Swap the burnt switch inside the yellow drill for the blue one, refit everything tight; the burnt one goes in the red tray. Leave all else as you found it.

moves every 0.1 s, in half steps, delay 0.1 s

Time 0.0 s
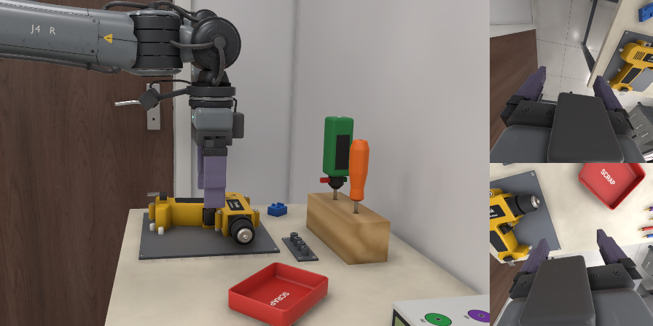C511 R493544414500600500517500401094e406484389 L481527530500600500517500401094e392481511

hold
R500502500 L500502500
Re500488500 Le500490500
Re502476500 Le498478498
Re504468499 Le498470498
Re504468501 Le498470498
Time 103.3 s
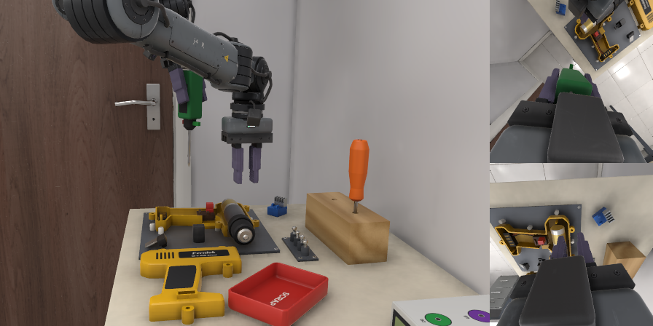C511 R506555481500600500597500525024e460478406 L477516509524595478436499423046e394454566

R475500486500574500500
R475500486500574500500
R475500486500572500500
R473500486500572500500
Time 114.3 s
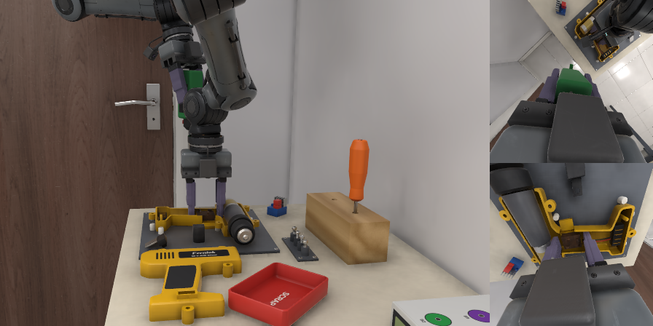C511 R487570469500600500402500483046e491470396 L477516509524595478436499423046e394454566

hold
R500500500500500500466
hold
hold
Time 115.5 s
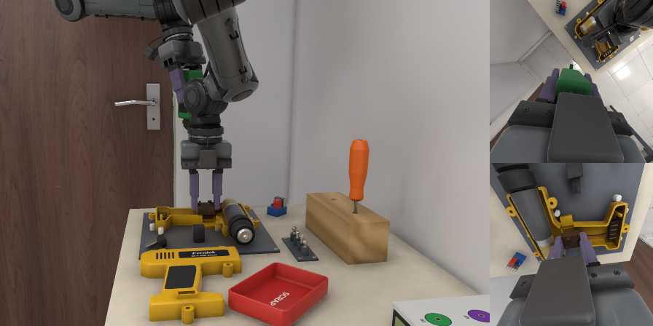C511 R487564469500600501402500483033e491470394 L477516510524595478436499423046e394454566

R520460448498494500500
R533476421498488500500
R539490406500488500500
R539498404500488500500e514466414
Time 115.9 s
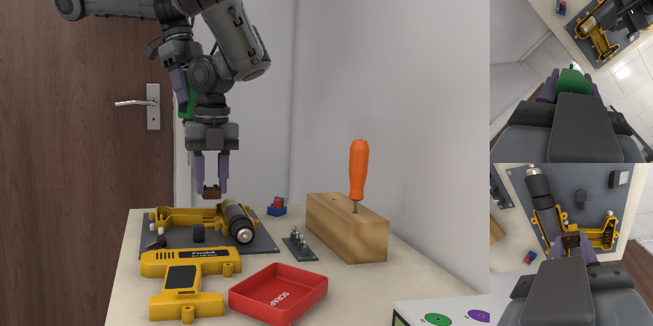C511 R491555458500600500402500478033e492468383 L477516510524595478436499423046e394454566

R537500407500488502500e508464417
R537500407500488500500
R539500406500488500500
R539500406500488500500
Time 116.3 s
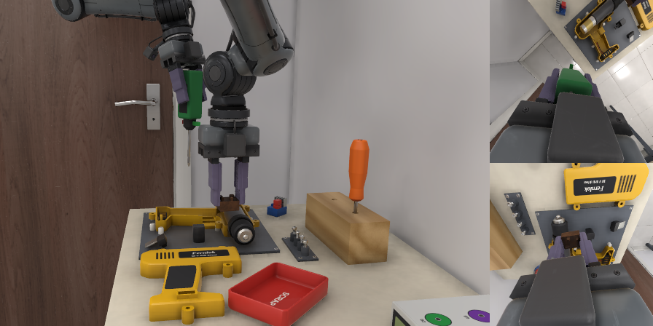C511 R500554438500600500405500469033e495459365 L477516510524595478436499423046e394454566

R537500407500488500500
R539500406500490500500
R539500406500490500500
R537502407500488500500
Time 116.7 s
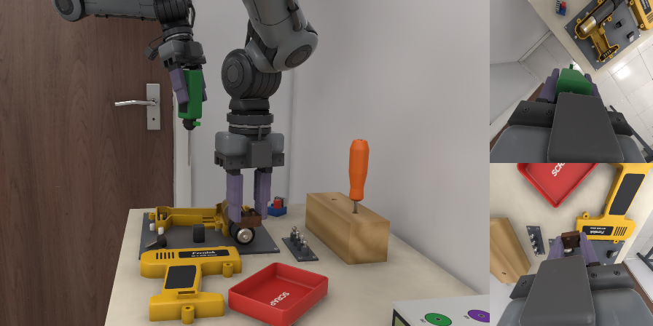C511 R508554417500600500408500461033e495449350 L477516509524594478436499423046e394454566

R534506413500488500500
R531510420500488500500e507458470
R525526441500492500500e531464493
R516544465e541482515
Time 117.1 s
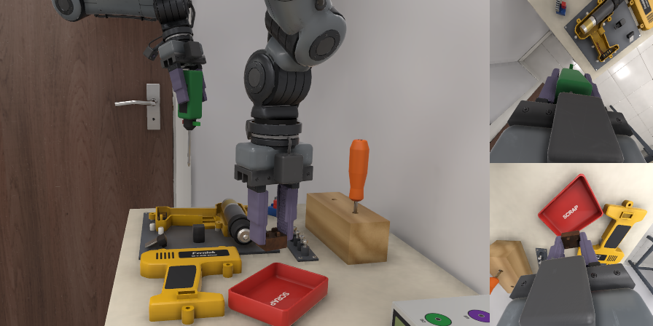C511 R516556398500600500412500453033e495439341 L477516509524595478436499423046e394454566

R508538487e530496519
R501516496
R500502498
hold
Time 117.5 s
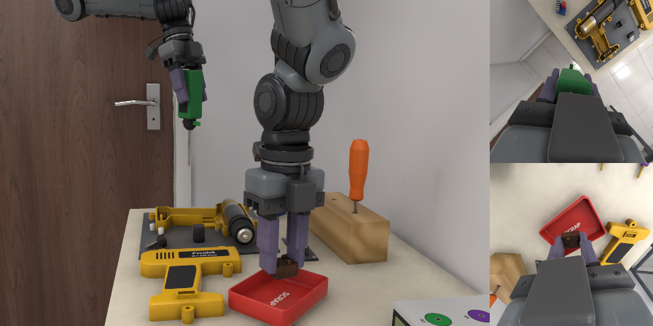C511 R518562393500600500412500452033e501437344 L477516510524595478436499423046e394454566

hold
R499520496e508506511
R499540494500498500500e516512524
R501542496e514514524
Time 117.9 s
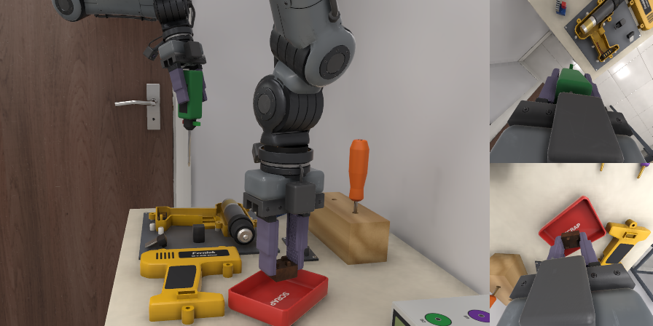C511 R518564392500600500412500452033e502437344 L477516509524595478436499423046e394454566

R502532500e510514521
R500518500e504508512
R500506500e503502504
hold
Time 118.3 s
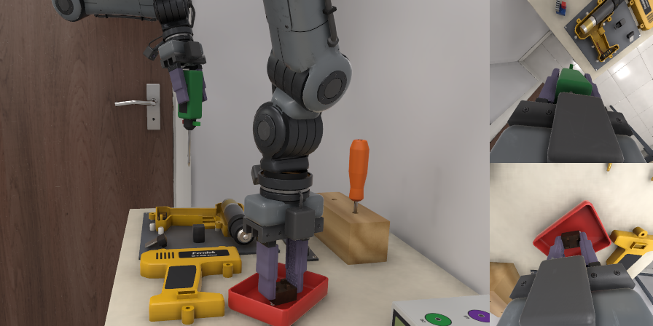C511 R518571392500600500413500451033e504440349 L477516509524595478436499423046e394454566

hold
R498504498500500500513
hold
hold
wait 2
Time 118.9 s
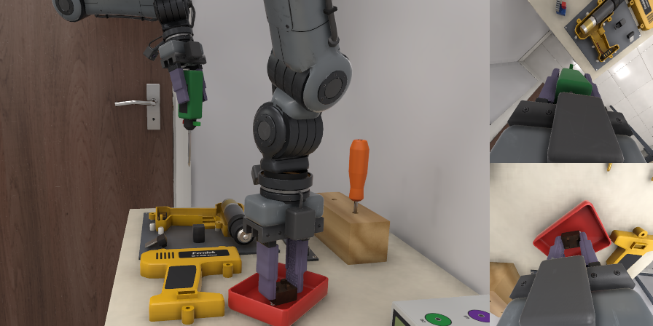C511 R518571392500600500413500451033e504440349 L477516509524595478436499423046e394454566

hold
R502496502
R502472502e511478492
R500448502e515460481
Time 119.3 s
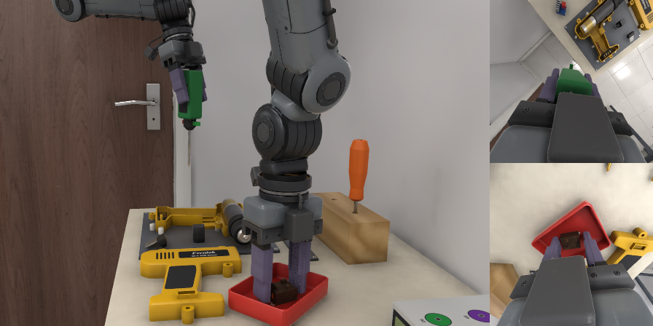C511 R518571392500600500413500451046e504440349 L477516509524595478436499423046e395454566

R501440504
R500442514
R503454544500496500500
R506466572500492500500
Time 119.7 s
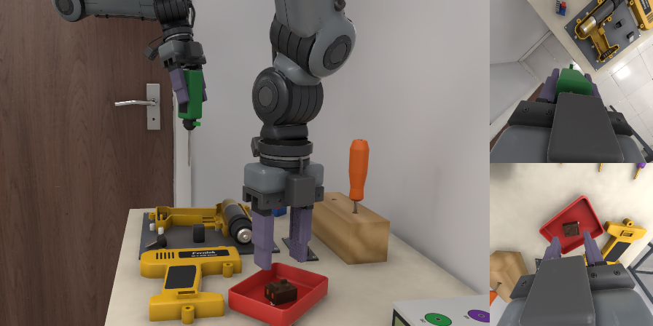C511 R518559393500600500413500451046e506432344 L477516509524595478436499423046e394454566

R505482592500490500500
R506496598500490500500
R507502600498490500500
R507500602500490500500
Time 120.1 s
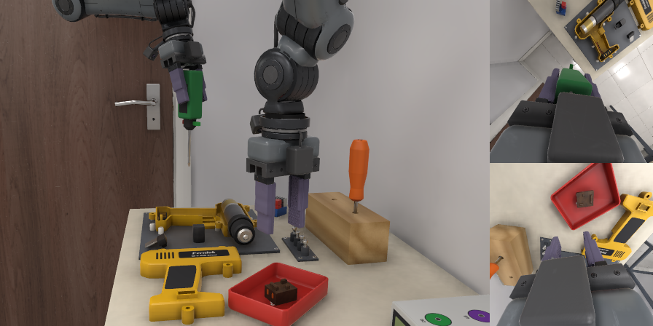C511 R519554411500600500416500445046e512435354 L477516509524595478436499423046e394454566

R507500602500492500500
R506500598500492500500
R507500600500490500500
R507498600500490500500
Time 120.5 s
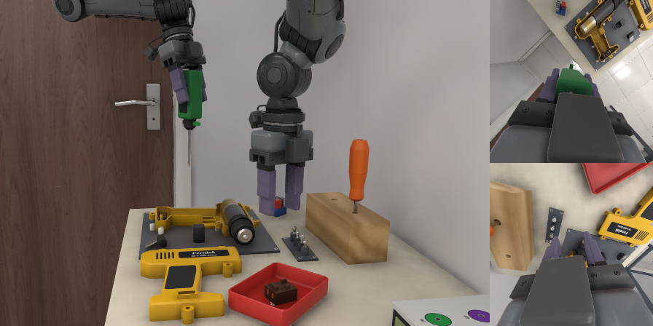C511 R521554434500600500420500440046e519442372 L477516509524595478436499423046e395454566

R507498600500490500500
R506500598500490500500
R507500600500490500500
R507500600500490500500
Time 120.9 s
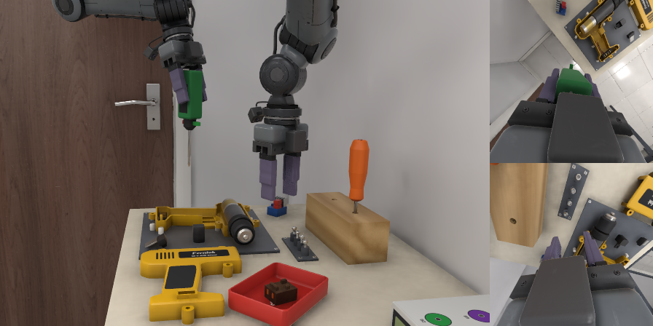C511 R522554455500600500425500434046e522446392 L477516509524595478436499423046e395454566

R507500600500490500500
R506502598500490500500
R505514592500492500500
R505530576500492500500e470498600
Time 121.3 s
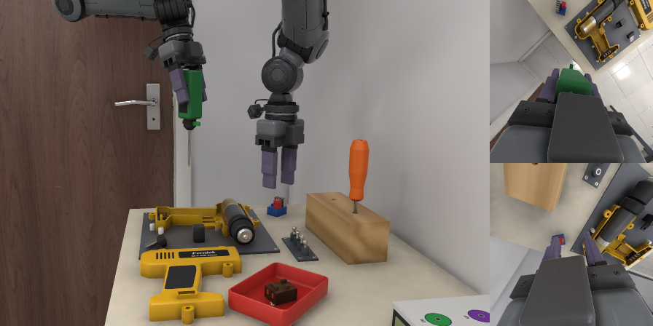C511 R524555478500600500430500428046e520446414 L477516509524595478436499423046e395454566

R502544548e465504581
R504550524e463508555
R503534504e476506528
hold
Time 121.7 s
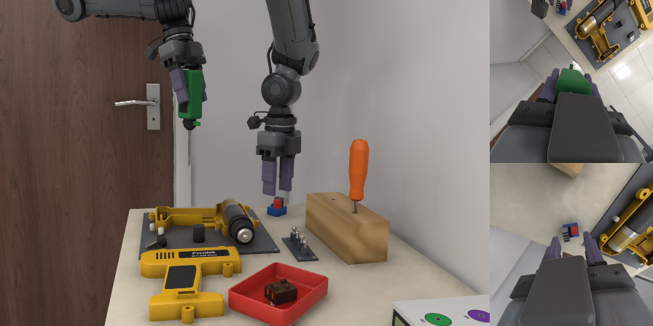C511 R524563489499600500433499426046e512447433 L477516510524595478436499423046e395454566

R502500500
hold
hold
hold
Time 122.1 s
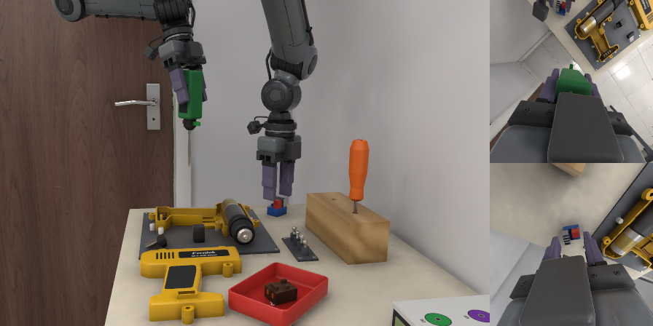C511 R524565489500600500433500426046e511448434 L477516510524595478436499423046e394454566

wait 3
R500502498
hold
R500502500
hold
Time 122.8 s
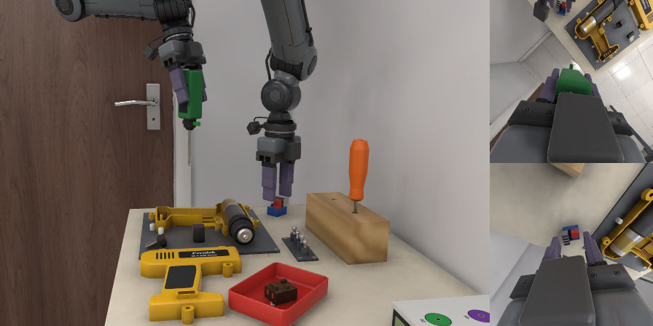C511 R524565489500600500433500426046e511448434 L477516509524595478436499423046e394454566

hold
R500514500
R500528500502502498500
R498532502
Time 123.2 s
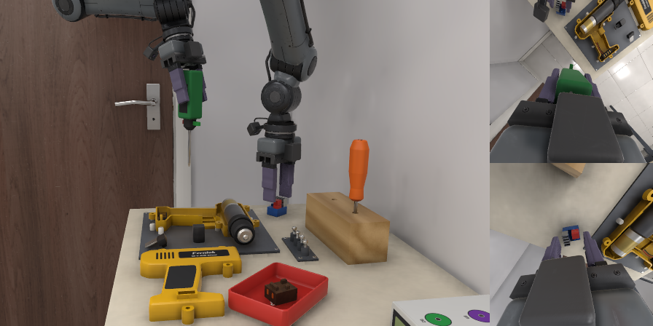C511 R524566489500600500433499426046e510448435 L477516509524595478436499423046e394454566

R500526500500500500500
R502514502
hold
hold
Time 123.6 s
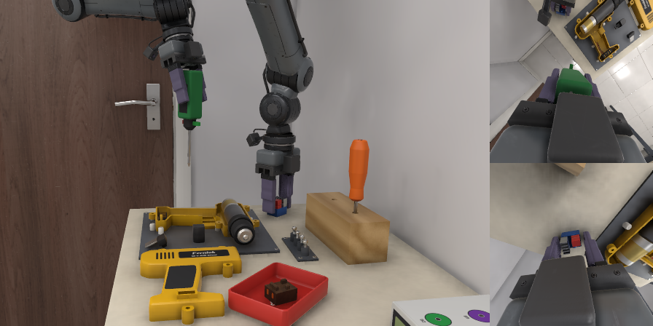C511 R524572489500600500432500426046e505451439 L477516510524595478436499423046e394454566

R500500500500500500460
R500500500500500500460
R500500500500500500460
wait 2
R500500500500500500465
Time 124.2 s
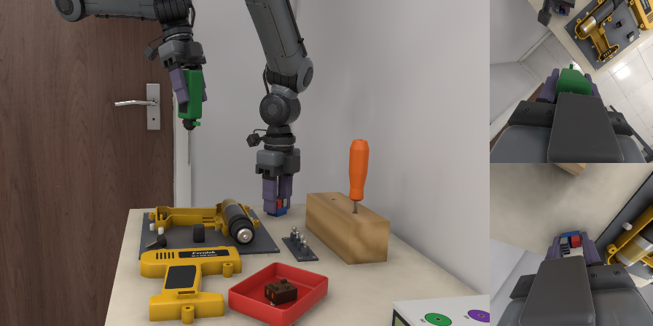C511 R524572489500600500432500426035e505451439 L477516509524595478436499423046e394454566

hold
hold
hold
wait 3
R500472500
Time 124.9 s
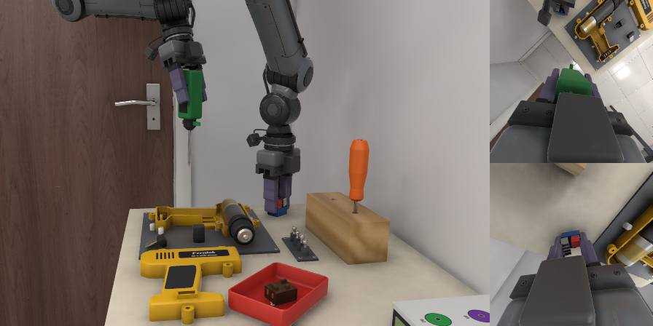C511 R524572489500600500432500426033e505451439 L477516510524595478436499423046e394454566

R498444500
R497432494
R487438492500506500500
R480458491500530500500
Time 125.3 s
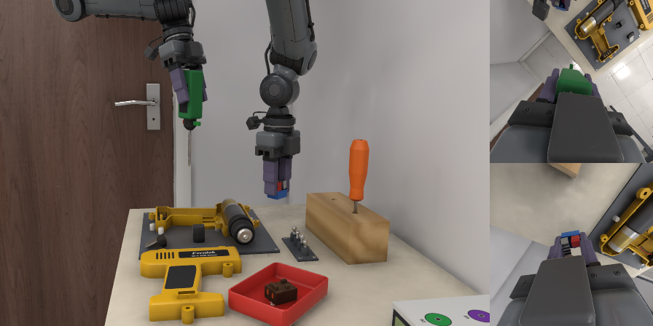C511 R523560489501600500432501427033e514447431 L477516509524594478436499423046e394454566

R480476491500556502500
R480488491500570502500
R482492489500576500500
R480494489500576500500
